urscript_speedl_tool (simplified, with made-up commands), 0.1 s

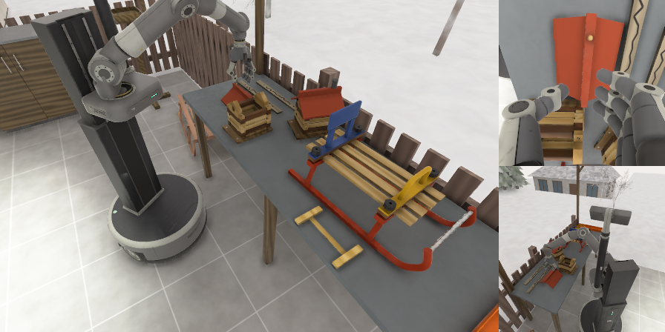R -58 687 1418, 0 100 0, 87 0 49, 42, tips 0 -34 176, 30 31 178, 0 31 178, -30 31 178. Base. Camera 867, -1 69 72, 100 2 0

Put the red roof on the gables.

speedl(in_tool([0.032, 0.032, 0.024, 0.00, 0.00, 0.00]), a=5)
rq_move(185)
set_thumb([0.000, 0.000, 0.000])
set_index([0.000, 0.000, 0.000])
set_middle([0.000, 0.000, 0.000])
set_ring([0.000, 0.000, 0.000])
set_base([0.000, 0.000, 0.00])
